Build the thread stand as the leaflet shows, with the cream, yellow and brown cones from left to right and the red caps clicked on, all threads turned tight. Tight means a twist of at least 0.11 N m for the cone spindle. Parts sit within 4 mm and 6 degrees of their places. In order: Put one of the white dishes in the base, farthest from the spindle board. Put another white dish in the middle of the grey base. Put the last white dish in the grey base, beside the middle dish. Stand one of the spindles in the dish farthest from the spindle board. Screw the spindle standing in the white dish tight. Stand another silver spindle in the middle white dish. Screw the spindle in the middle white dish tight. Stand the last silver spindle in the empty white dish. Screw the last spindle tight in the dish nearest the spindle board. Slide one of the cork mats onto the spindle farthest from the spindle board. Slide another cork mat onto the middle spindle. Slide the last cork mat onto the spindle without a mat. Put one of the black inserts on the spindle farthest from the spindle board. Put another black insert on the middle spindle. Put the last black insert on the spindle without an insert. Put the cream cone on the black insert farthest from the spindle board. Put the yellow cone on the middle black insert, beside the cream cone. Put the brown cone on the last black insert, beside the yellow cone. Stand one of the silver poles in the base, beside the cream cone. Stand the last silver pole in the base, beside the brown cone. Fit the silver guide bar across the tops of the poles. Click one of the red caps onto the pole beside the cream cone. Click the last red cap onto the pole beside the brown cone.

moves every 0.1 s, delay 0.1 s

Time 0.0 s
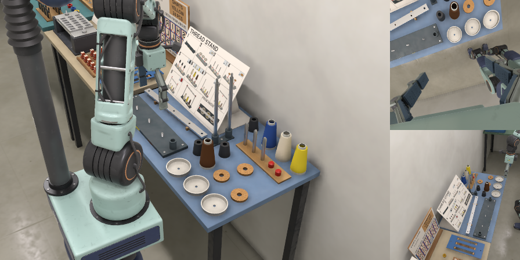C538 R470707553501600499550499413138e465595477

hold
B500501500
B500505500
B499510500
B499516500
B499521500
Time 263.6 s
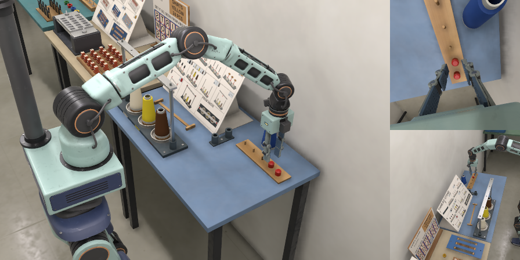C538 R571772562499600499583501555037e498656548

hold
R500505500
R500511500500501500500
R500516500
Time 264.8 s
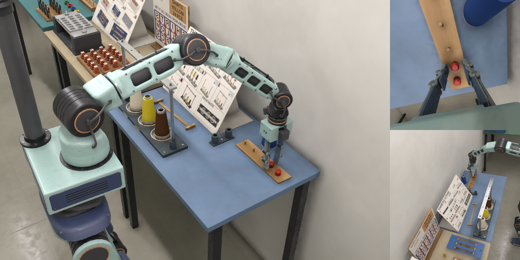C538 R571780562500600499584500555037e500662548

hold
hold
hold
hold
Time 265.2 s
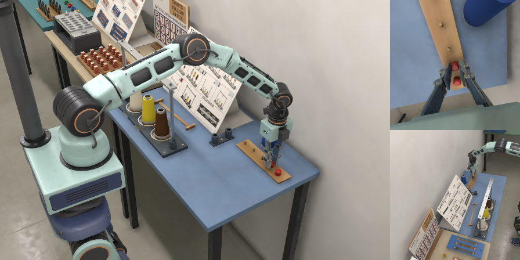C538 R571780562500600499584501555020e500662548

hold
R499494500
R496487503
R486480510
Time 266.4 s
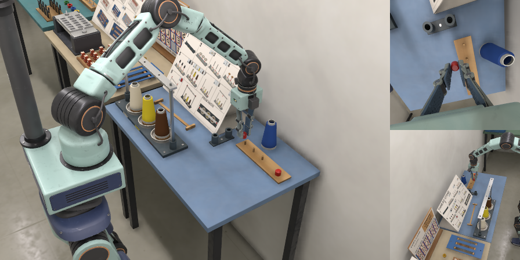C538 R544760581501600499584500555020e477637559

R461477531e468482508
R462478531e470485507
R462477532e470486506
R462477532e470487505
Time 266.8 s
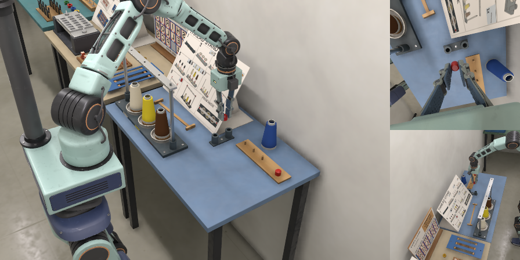C538 R527750594501600499584500555020e463629563

R462477533e471489504
R462477533e473491503
R463477532e474492502
R463477532e475493502
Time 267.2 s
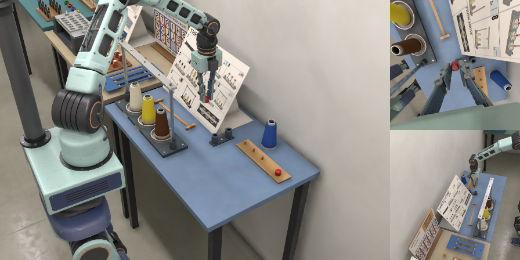C538 R511739608501600499584500554020e450624564

R463477532e477495501
R462477532e478496501
R462477531e479498502
R461477532
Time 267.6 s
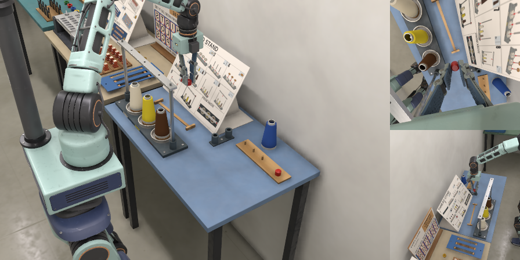C538 R496731620501600499584500554020e440621565

R461479531
R460479530
R459480528
R457480529
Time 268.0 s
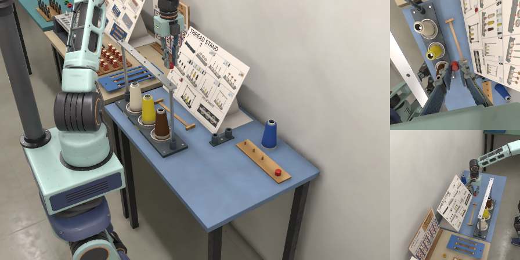C538 R477719635501600499584500554020e432622566

R457481528e482507506
R457482527e482509507
R456482528
R456484527
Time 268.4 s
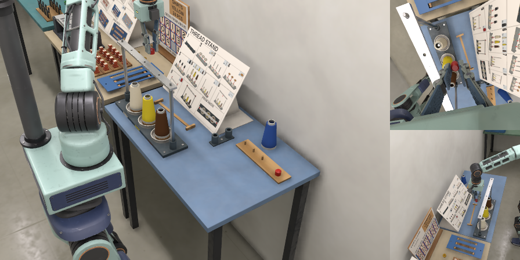C538 R459711647501600499584500554020e424624569

R456486527
R456489526
R460493524
R470497519
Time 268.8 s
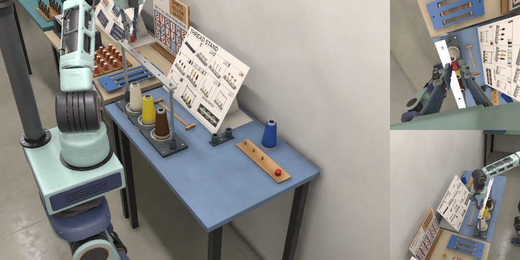C538 R439704659501600499584499554020e420632574

R482500513
R492500506
hold
hold
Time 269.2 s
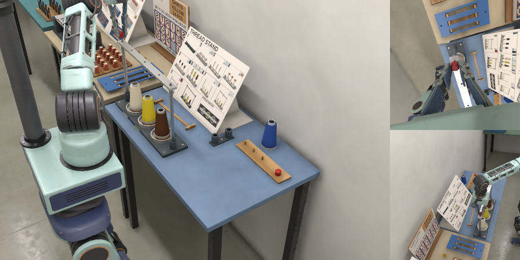C538 R430704665501600499584499554020e419640578

hold
R501503501
R501506500
R501511500
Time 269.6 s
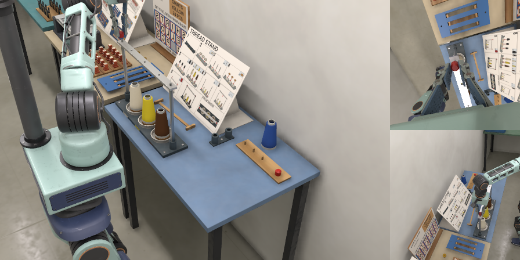C538 R430704665501600499584500554020e419640578

R500513500
R500514500
R500513500
R500510500
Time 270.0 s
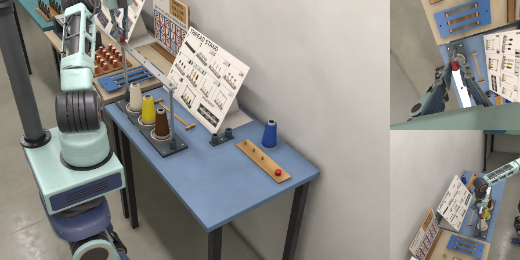C538 R430709665501600499584500554020e418640578

R500511500
R500512501
hold
R500512500
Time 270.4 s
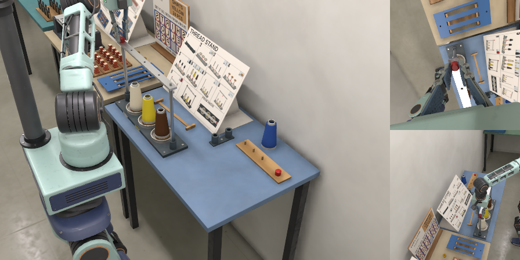C538 R430709665501600500584499554020e418639578

hold
hold
R500506500
R500502500499500500518
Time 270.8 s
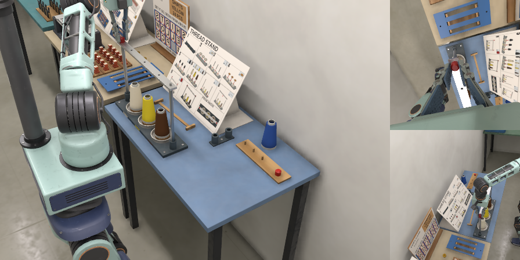C538 R430709665501600500584499554020e418639578

R500501500
R500499500
hold
R500498500
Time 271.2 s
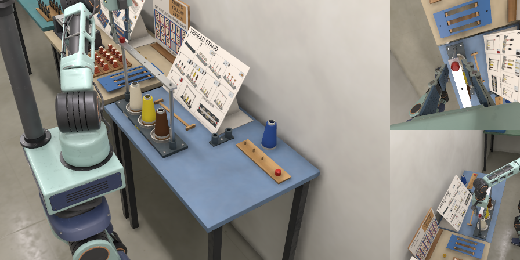C538 R430710665501600499584499554038e418639578

R500493500
R502485499
R509484494e500492496
R517487488
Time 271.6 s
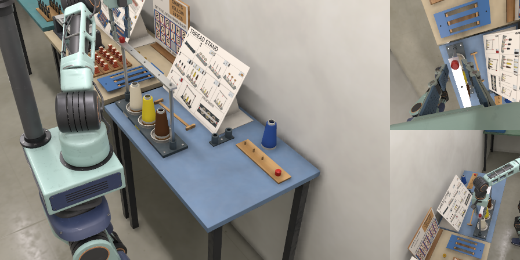C538 R430707665501600499584499554038e419639578

R529494479
R540500472
R544506468
R543510468
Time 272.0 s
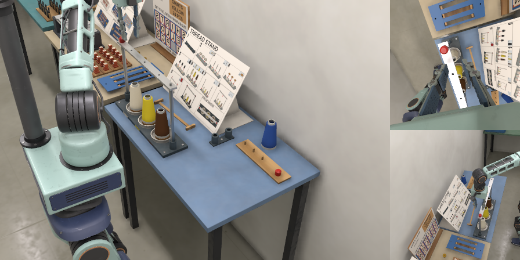C538 R443703656501600500584500554038e420629572

R542513469
R542514469e510487489
R542515469e510490491
R542517469e512492492
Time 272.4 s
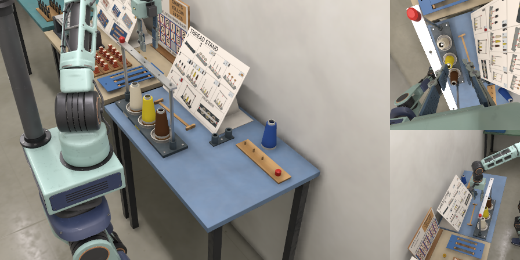C538 R461709642500600500584500554038e425620565

R542519469
R540519470
R540521469
R539522469
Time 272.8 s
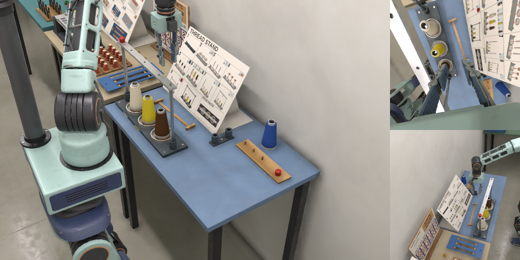C538 R479717629500600499584500554038e432617562

R540523469e517502499
R539522469
R539523468
R538523469
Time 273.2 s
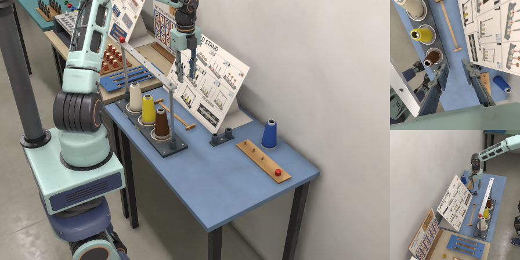C538 R496726616500600499584500555038e440618561

R538523469
R538523469500501499500e524509500
R538524468e525511501
R539523468e528512499
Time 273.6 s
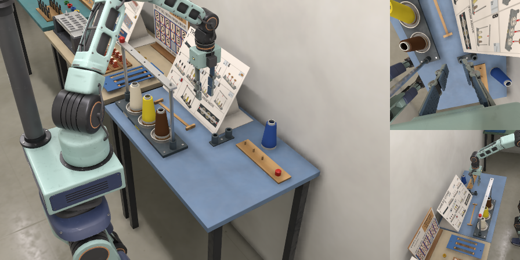C538 R513737602500600499584500554038e451621561

R539522469e530513497
R539522468e531515495
R538522468e531516494
R539522468e532517493
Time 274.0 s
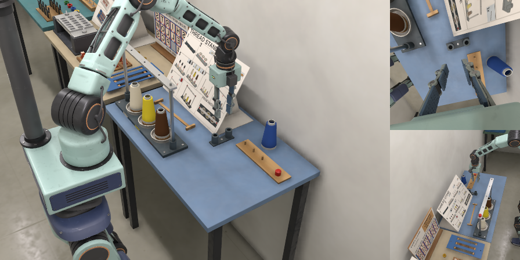C538 R528745590500600499584501554038e464627560

R538521468e532518492
R539521467e532520490
R539521468
R540521467
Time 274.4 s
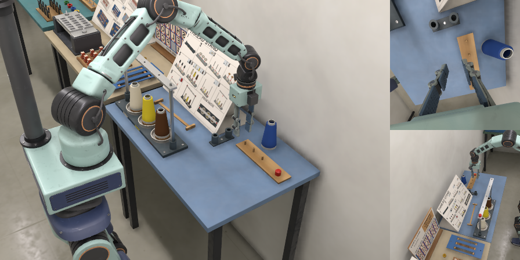C538 R547756575500600499584501554038e478635557

R539521468
R538521468
R537520470
R535519472e524529484
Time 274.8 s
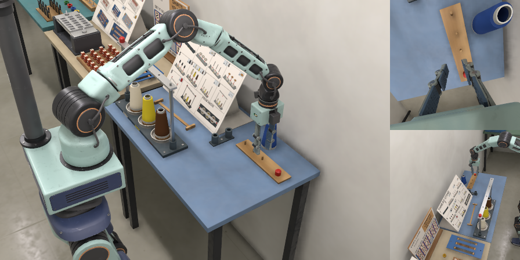C538 R564765561499600499584501554038e493646549

R525514480
R515509488
R507503494
R503501498
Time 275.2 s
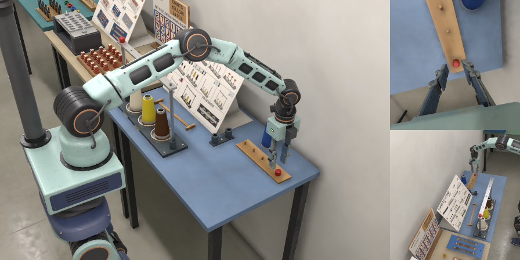C538 R575771553499600499584501554038e501656544

hold
hold
R499506500
R499512499
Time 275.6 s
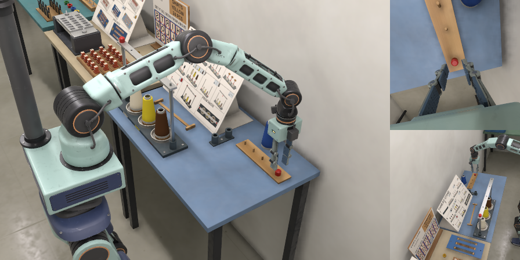C538 R576772552500600499584500554038e501657543

R500517499500500501500
R501516500
R500513500
R500508500
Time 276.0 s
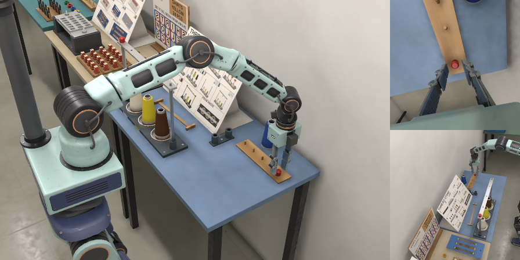C538 R576778551499600499584501554038e503661543

hold
R500501500
R500500500500500500462
hold
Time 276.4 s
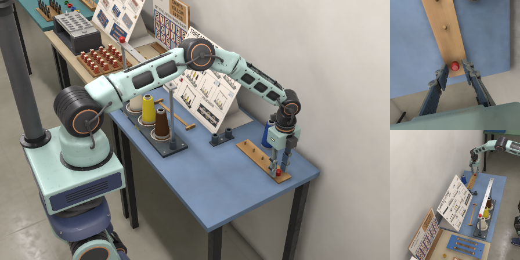C538 R576780551499600499584501554038e503663543

hold
hold
hold
hold
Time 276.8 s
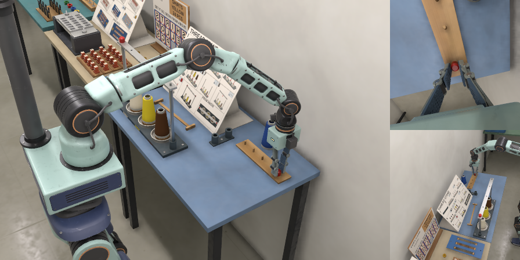C538 R576780551499600499584501554021e503663543

hold
hold
R499493500
R497485501
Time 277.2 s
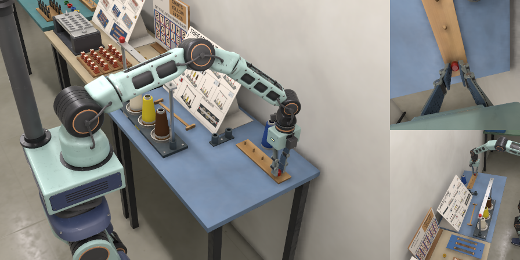C538 R576780551499600499584501554020e503663543

R487476505
R477470509
R469466512e473460515
R465465513
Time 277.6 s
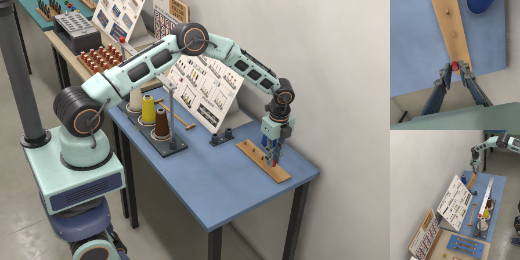C538 R571771553500600500584500554020e499652545

R462466514
R462467514
R462468514
R461468515
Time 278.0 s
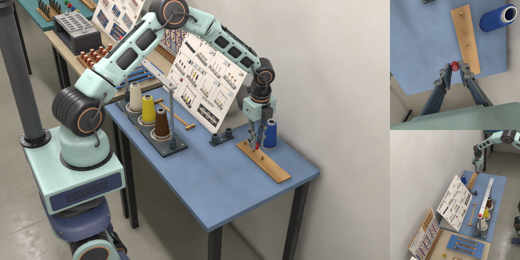C538 R553754559500600500584500554020e485634549

R461469515
R460468515
R461469515499501500500e462473500
R461469515e461475498
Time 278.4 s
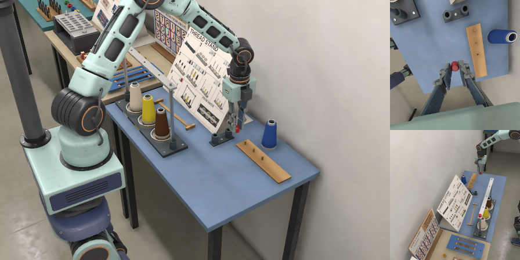C538 R536741566501600500584500554020e470620549

R460469515e463477493
R460468515e465478489
R461469515e467479487
R461469516e469481484
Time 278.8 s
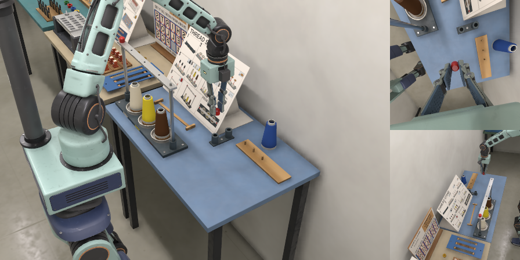C538 R519727572501600499585499553020e453609545

R461469515e471482481
R460468515e473484479
R460469514e476485477
R460470514e479487477
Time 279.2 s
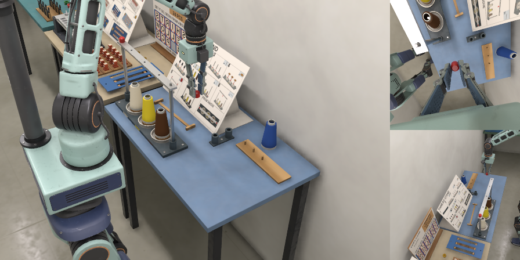C538 R502714578501600499585499553020e440600536

R460475514
R462481514
R471490511
R482497507
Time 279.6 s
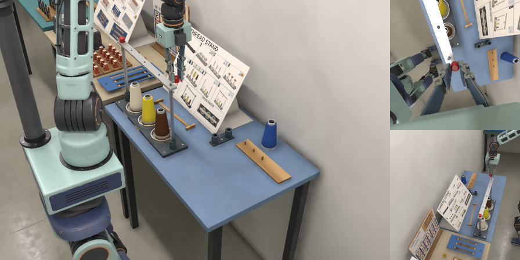C538 R485704584501600499585499553020e432595526

R492501504
hold
R500500500
hold
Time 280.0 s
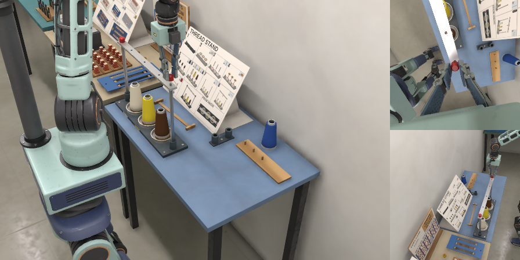C538 R482704585501600499585500553020e431595525

R500501500
R500505500
R500509500500500501500
R500514500
R500517500
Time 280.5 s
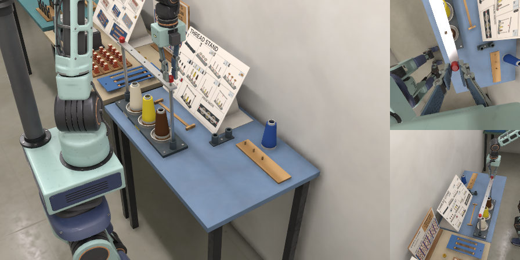C538 R482706585500600499585501553020e431595526

R500513500
R499509500
hold
R500509500500500500500
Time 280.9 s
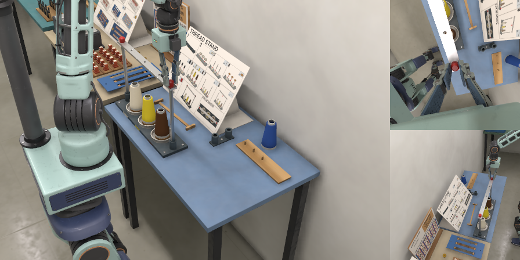C538 R482710585500600499585501553020e432596529

hold
hold
R499505499
R499501499499500500517
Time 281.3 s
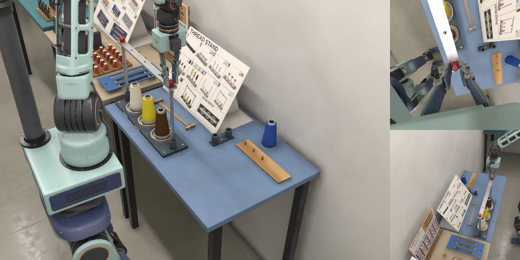C538 R482710585500600500585500553020e432596529

hold
hold
hold
R500498500
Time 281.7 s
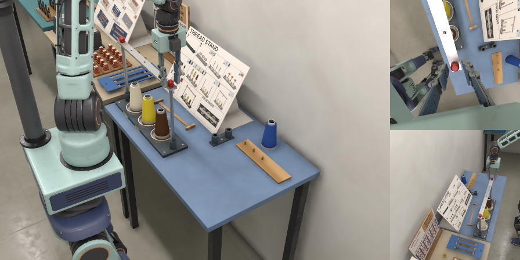C538 R482710585500600499585501553038e432596528

R500492500
R500485500500500500532
R502481497
R505481493
